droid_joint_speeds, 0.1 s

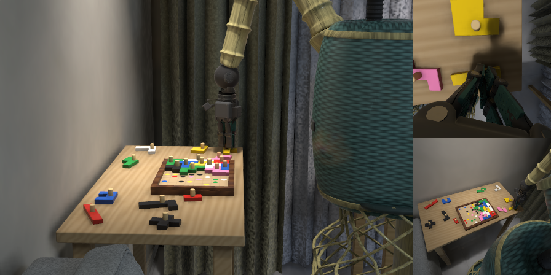R joints 156 18 -18 140 -37 -14 39, 446 -386 35, 0 0 -100, -44 -90 0, 6. Torso joints 497. Camera 407 1597 502, 5 -97 -22, -100 -5 0

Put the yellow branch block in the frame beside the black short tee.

[0.19, -0.10, 0.29, -0.01, 0.21, -0.29, 0.10, 1.00, 0.001]
